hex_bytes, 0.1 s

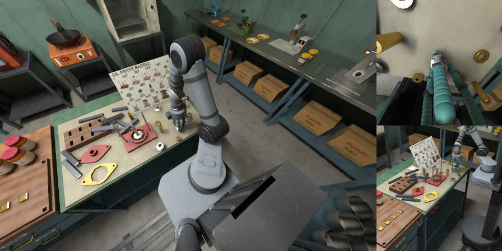R -61 717 471, 0 100 1, -8 -1 100, 50. Base. Camera 746, 0 83 55, 100 0 0

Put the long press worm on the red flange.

8058007C7800800800ADC800800800
